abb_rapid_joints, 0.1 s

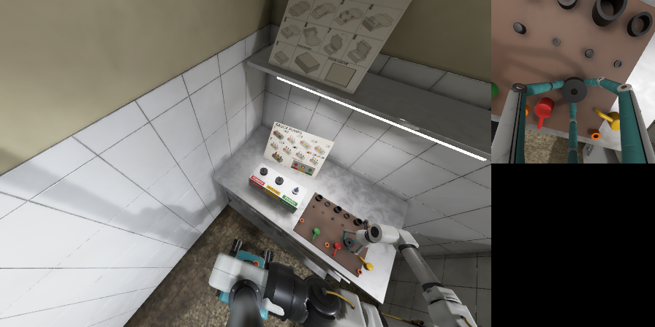R joints 57 93 -82 99 -93 65 -52, 351 -525 25, 0 0 -100, -52 -86 0, 47, tips 0 -28 199, 28 16 199, -27 15 199. Torso joints 434. Base. Camera 45 9 1095, 51 17 -84, 31 -95 -1
MoveAbsJ [57.5,92.9,-82.0,98.8,-92.9,65.2,-52.1], vmax, fine, tool0;
g_MoveTo 47.4;
Set_thumb [0.0,-28.0,198.5];
Set_index [27.7,15.7,199.1];
Set_middle [-26.6,14.9,199.1];
Set_torso [433.6];
Set_base [0.0,0.0,0.0];

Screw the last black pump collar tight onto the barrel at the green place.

MoveAbsJ [58.1,93.4,-81.0,99.6,-92.7,66.8,-53.8], vmax, fine, tool0;
g_MoveTo 32.8;
Set_thumb [0.0,-18.0,195.9];
Set_index [12.8,7.5,195.3];
Set_middle [-12.3,6.9,195.2];
Set_base [0.0,0.1,0.0];
